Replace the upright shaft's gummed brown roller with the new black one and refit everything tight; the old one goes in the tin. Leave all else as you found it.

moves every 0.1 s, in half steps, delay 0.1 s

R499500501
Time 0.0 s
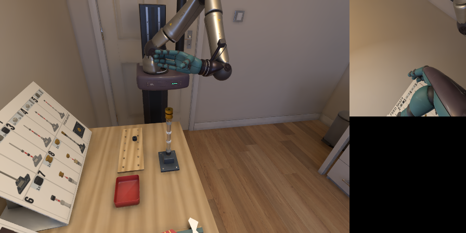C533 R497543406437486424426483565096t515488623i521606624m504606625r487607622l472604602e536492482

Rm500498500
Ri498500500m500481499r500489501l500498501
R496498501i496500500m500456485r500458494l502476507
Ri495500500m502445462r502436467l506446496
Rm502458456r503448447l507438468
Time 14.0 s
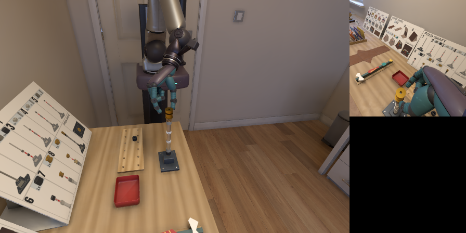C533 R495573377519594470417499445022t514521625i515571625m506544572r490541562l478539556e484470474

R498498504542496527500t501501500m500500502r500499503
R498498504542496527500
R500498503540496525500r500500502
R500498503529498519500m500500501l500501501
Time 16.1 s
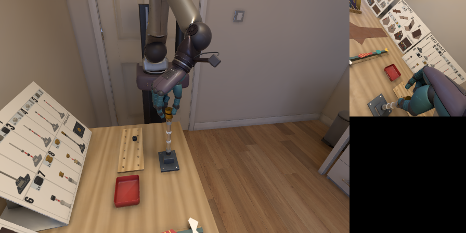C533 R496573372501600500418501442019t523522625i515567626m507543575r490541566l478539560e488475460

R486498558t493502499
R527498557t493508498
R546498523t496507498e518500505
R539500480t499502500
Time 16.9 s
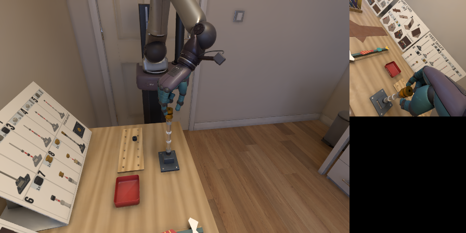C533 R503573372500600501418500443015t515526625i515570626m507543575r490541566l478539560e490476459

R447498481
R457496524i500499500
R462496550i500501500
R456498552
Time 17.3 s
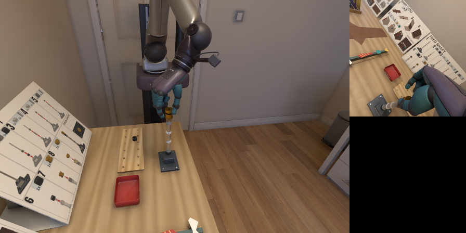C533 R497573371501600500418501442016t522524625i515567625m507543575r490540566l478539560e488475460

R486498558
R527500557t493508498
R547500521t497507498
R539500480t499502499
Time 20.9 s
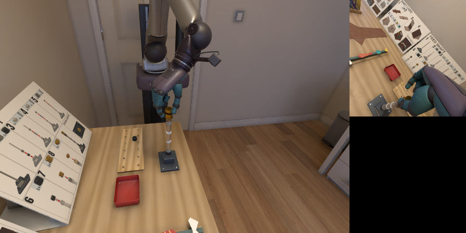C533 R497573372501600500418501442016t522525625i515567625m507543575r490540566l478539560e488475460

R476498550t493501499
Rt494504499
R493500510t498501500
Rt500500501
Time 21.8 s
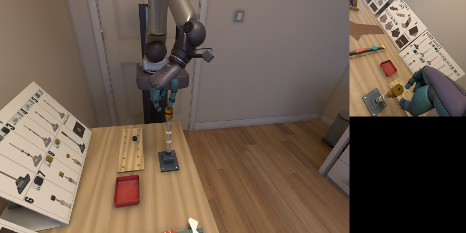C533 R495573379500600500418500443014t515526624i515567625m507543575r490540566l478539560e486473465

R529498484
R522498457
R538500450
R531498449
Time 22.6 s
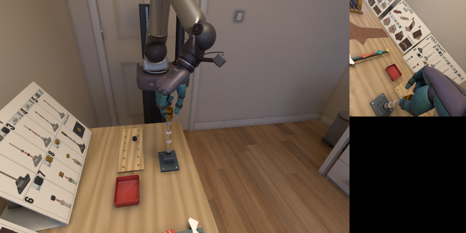C533 R497573369501600500418501442014t518526625i515566625m507543575r490540566l478539560e488476457

R455498551i500501500e487480545
R466498554t494501500
R508498561t493505499
R540498542t495509498
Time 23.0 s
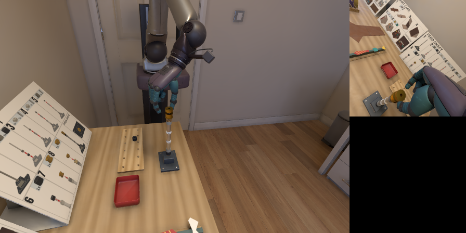C533 R493572377500600500418500443016t515524625i515567625m507543575r490540566l478539560e486473465

R545500501t499503499
R535500464t501500500
R541500453
R531500449
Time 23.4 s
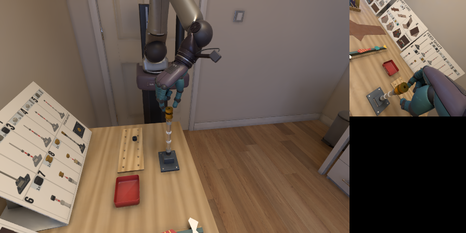C533 R501572374500600500418500443017t515527624i514574626m507543575r490540566l478539560e489475461

R488500443i501493499
R453498462i501492499
R450498503i500498500
R461498540
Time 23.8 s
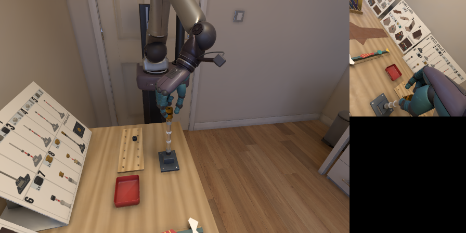C533 R497573368500600501418501443014t516526624i515566625m507543575r490540566l478539560e488476457

R455498551i500501500
R467498556t494501500
R507500562t493505499
R540498542t494509498
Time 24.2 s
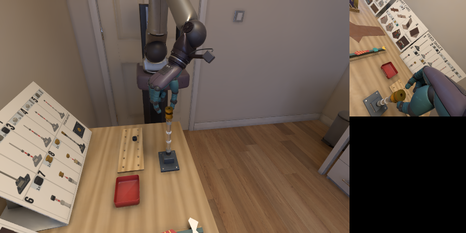C533 R493572377500600500418500443016t515524625i515567625m507543575r490540566l478539560e486473464

R544500500t499503499
R535500464
R541500453t502499500
R531498449t501499501
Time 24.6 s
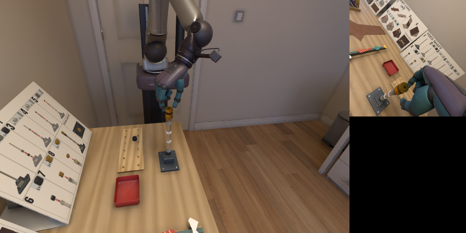C533 R501572374500600500418500443017t515527624i514574626m507543575r490540566l478539560e488475461

R488500443e511516465
R453498462i501492499
R450498503i500498500
R461496540
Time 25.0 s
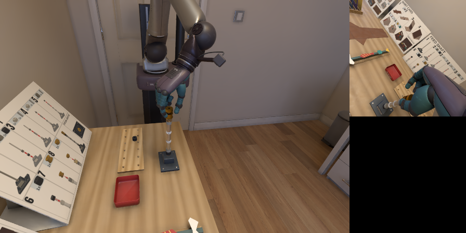C533 R497572369500600501418501443014t516526625i516566625m507543575r490540566l478539560e489476458

R455498551i499501500
R466498554t494501499
R508500561
R540500542t495509498
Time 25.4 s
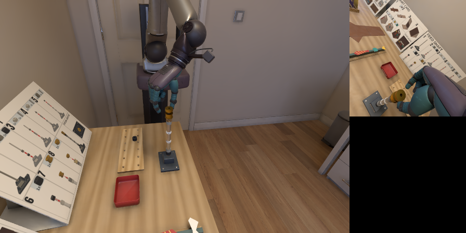C533 R493572377500600500418500443016t515524625i515567625m507543575r490540566l478539560e486473465

R545500501t499503499
R535500464t500501500
R541500453t501499500
R531498449i501498500
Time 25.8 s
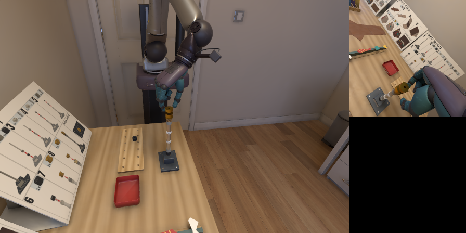C533 R501572374500600500418500443017t514527624i514573626m507543575r490540566l478539560e488475461

R486498444i501494499
R452498463i501493499
R450498503t501500501i500498500
R461498540
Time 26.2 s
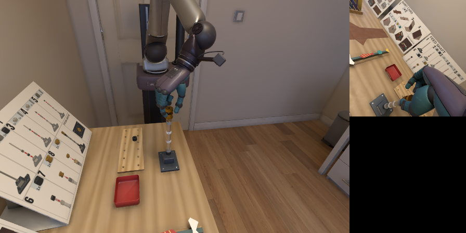C533 R497572369501600500418501442015t517525625i515566625m507543575r490540566l478539560e488476457

R455498551i500501500
R466500554t496503499
R508500558t495507499
R544498541t498508498
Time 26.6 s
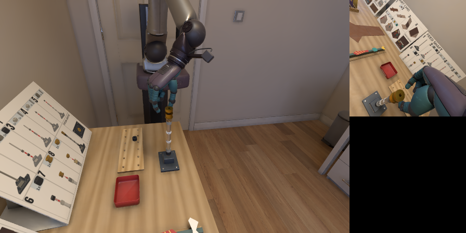C533 R495572378501600500418501443014t514526624i515567625m507543575r490540566l478539560e486473464

R547498500t500502499
R519498468t501500500
R497500462
R491500476t501499501
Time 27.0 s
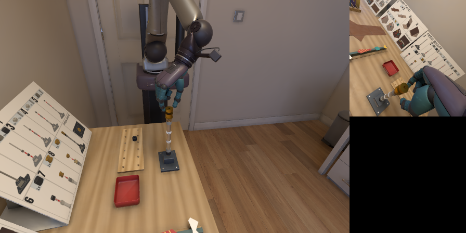C533 R499572375500600500418500443015t515527624i515570625m507543575r490540566l478539560e487474462

R492500491i500497500
hold
hold
hold
R497498500499500501500t500506500i500495500
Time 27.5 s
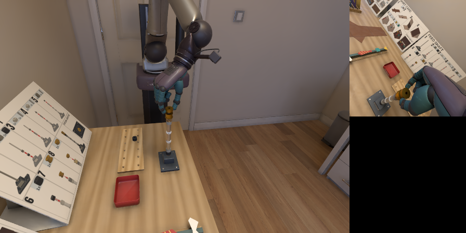C533 R498572374500600500418500442014t515527625i515567626m507543575r490540566l478539560e487474461

hold
Rt500506500i501494500
R496498501500498500500t500504499i500496499
R496498501500484500500t501508497i501492497m500500498r500500498l501500498
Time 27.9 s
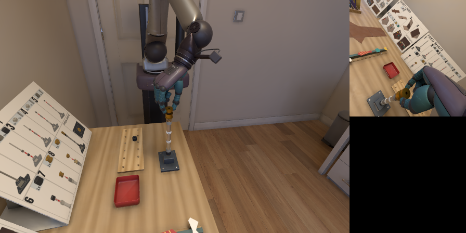C533 R498572374500600500418500442010t515529625i515564626m507543575r490540566l478539560e487474461

R497498503500468500500t501511497i501491497m500500497r500500497
R499498501500454500500t501511497m500500497l501500497
R499498501500448500500m500500497r500500497l501500497
R499498501499448499500m500500497r500500497
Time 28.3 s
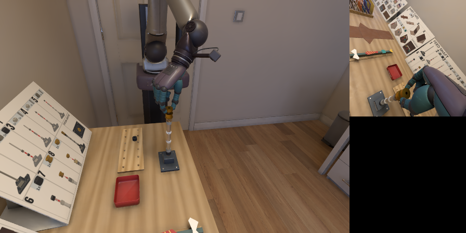C533 R498572374499600500432500427010t515529625i515563625m507544571r490540563l479539557e485473465

R499498501499448499500m500500497r500500497l500500498
R499496501499448499500m500500497r500500497l500500498
R499496501500448500500
R499494501500454500500m500500497r500501497l500501498
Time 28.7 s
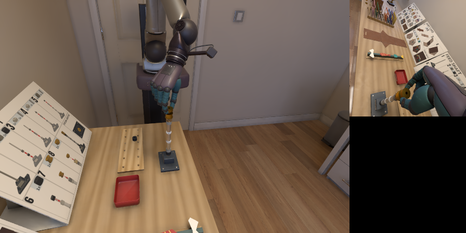C533 R498572374500600500459500409010t515529625i515563625m507544568r490540559l479539554e481471469

R496492501500462500500
R499494501499476499500m500500497r500501498l500501498
hold
Rm500501498r499501498l500501499
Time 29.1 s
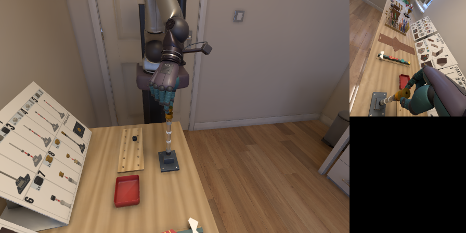C533 R498571374500600500472500404010t515529625i515564625m507544565r490541557l479540552e479471471

hold
R497498503500500500500
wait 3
R499494501
R499486501
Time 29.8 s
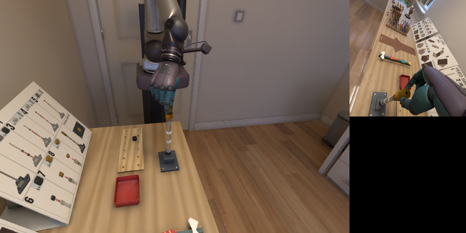C533 R498571374500600500472500404010t515529625i515564625m507545564r490542556l478541551e479471471

R499476501
R498468504
R500458508
R500454517
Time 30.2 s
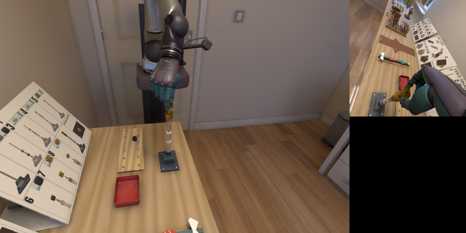C533 R498566374500600500472500404010t515529625i515564625m507545564r490542556l478541551e478470474

R500468544
R501494571
R502534592
R503568596
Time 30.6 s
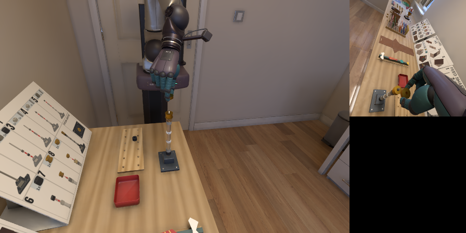C533 R498564383500600499472499404010t515529625i515564625m507545564r490542556l478541551e477469483

R503598591
R503614582
R502626569
R501632559e530512427
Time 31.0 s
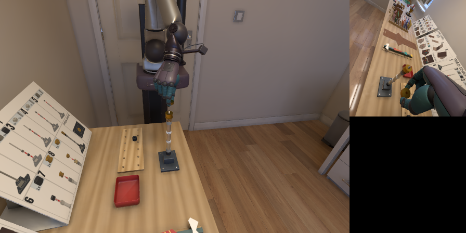C533 R499584397500600499472499404010t515529625i515564625m507545564r490542556l478541551e478469482

R502636545
R499638537
R499640525500500500500
R499638520
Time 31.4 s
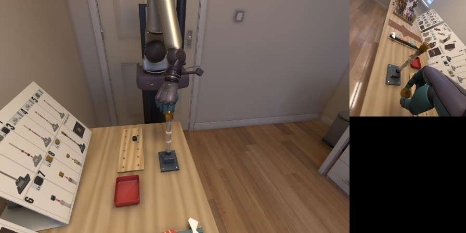C533 R499604403499600500472500404010t515529625i515564625m507545564r490542556l478541551e486473464

R502628511
R503614509e517584360
R501592504e509576387
R500570503
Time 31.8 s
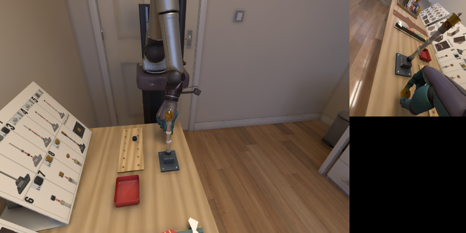C533 R499624404499600500473500404010t515529625i515564625m507545564r490542556l478541551e490486441

R500544503
R499524501
hold
hold
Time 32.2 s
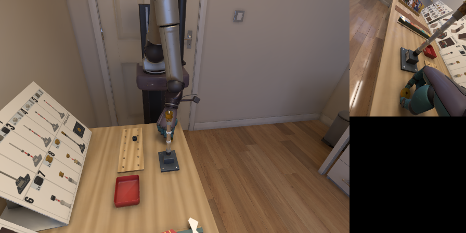C533 R499629404500600500473500404010t515529625i515564625m507545564r490542556l478541551e491491435

hold
Rt501507498i501494498m500500499r500501500
R499500501t500503500i500498500
R499494501t500499500i500501500m500500501r500499500
R499488501t500497500i500503500m500500501r500499500
R499478501t500495500i500505500
R499464501t500490500i500510500m500500502r500500503l500499501
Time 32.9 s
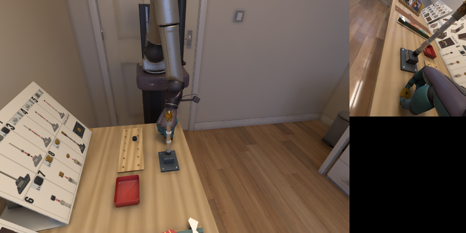C533 R499629404500600500473500404014t515527625i515566625m507545564r490541556l478541551e491490436

R497450500496504496500t500492500i500508500m499499507r500499504l501498506
R496440498493510493500t500495500m499498508r500499507
R493432496486520485500i500501500m499499507l500499503
R493426493484530480500m500500504r500500504l500500502
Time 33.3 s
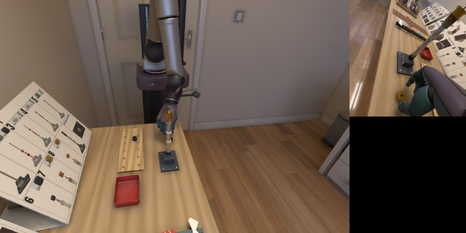C533 R499621404502600498470498405025t515519625i515575625m506543571r490540562l479539557e489483445

R492424488479534475500l500500502
R491426484478536474500r500500502
R491428479477538475500l501500502
R491430476475538474500m500500501r500500501
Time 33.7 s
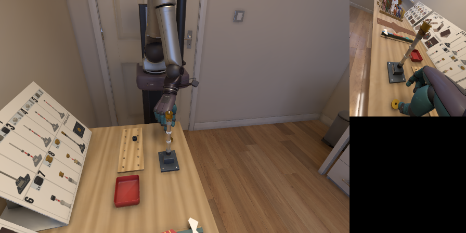C533 R498609401513598485452493413026t515519625i515575626m506543574r490540565l478539559e485476456

R491430473475538474500
R490432471475538474500
R490432469478538474500
R491434467478538474500
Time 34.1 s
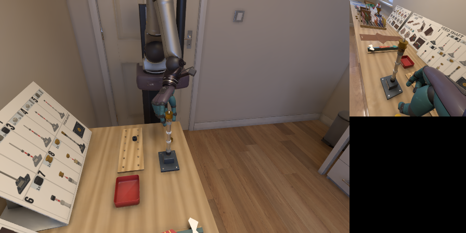C533 R497596395523591466431491428026t515519625i515575626m506543574r490540566l479539560e483473464

R491436464477536475500
R491438462477536475500
R494442459477536475500
R496444455477536475500
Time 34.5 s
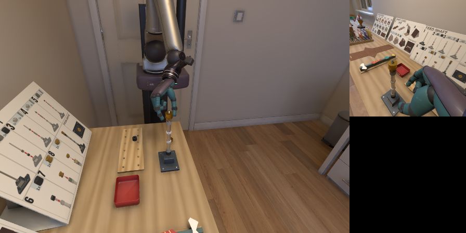C533 R496587389526584452418493443026t515519625i515575626m506543574r490540566l479539560e482471470

R499448449478534477500
R500456445481530480500
R503470445486520485500
R506486451
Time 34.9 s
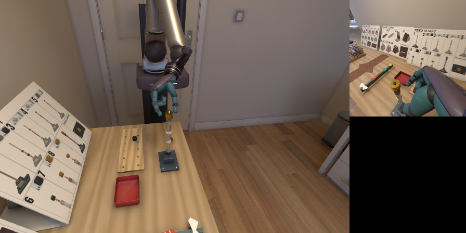C533 R496578380526574438409498459026t515519625i515575626m506543574r490540566l479539560e482471469

R504496466497504497500
hold
hold
hold
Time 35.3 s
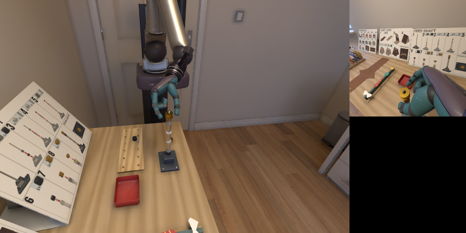C533 R497578375526572436407500462026t515519625i515575626m506543574r490540566l479539560e483472466

hold
Rt500506500i500494500
hold
Rt500506500i500494500
Rt500505500i500494500
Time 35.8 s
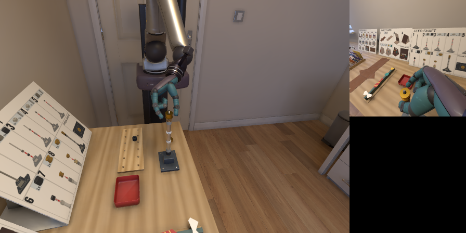C533 R497578375526572436407499462018t515524625i515570626m506543574r490540566l479539560e483472466

Rt500505500i500494500
Rt500505500i500494500
R499494501t500505500i500494500
R499490501t500501500i500494500
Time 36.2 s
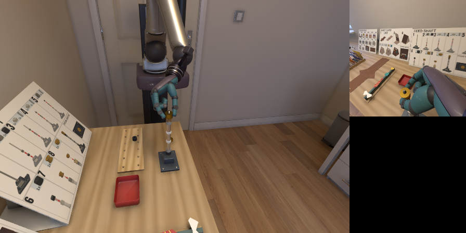C533 R497578375526572436407499462010t515528625i515563626m506543574r490540566l479539560e483472466

R499482501
R497474503t501507498i501494498m500500499
R497464503t502514496i502491496m500500497r500500497l500500498
R499458501t502517495i502488495
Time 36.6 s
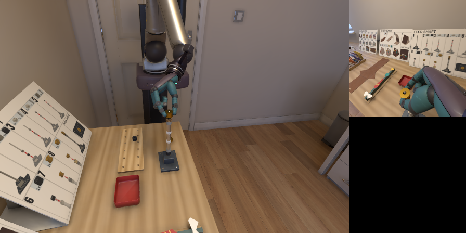C533 R497575375526572436407499462008t515529625i515561626m506543574r490540566l479539560e482471469

R499452501m500500497r500500497l501500497
R498452504t501514496i502487496m500500497r500500497l501501497
R493458513m500500497
R485470528m500500497r500500497l500500498
